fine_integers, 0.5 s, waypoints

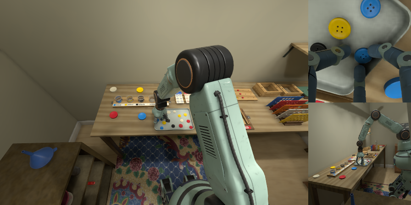R 449 125 21, 0 5 -100, 8 100 5, 29, tips 0 -22 146, 19 11 146, -20 12 146. Base. Camera 48 201 734, 61 -7 -79, -12 -99 0
44916,12470,2070,1277,31353,740,2919,0,-2245,14647,1897,1085,14649,-2038,1170,14616,0,0,0

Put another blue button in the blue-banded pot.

44921,12467,1742,1281,31340,745,2217,0,-1389,14668,1777,1027,14667,-2000,1091,14635,-2,-1,0
